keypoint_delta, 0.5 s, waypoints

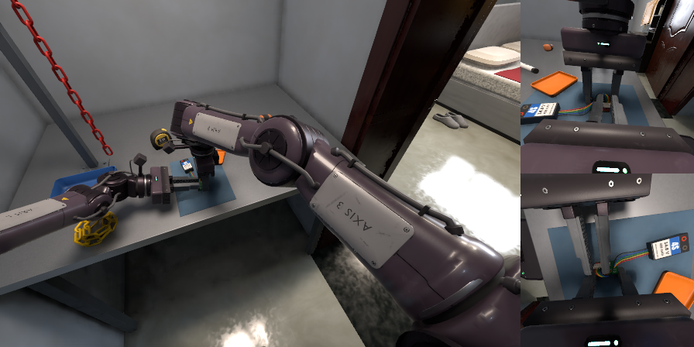R -179 523 479, -13 99 -5, -36 0 93, 39. L -201 503 457, 89 30 34, 35 0 -93, 14. Camera 539, 0 71 70, 100 0 0

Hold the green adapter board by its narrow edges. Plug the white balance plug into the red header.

R499502500497500509504500489 L500503503498501504504500492
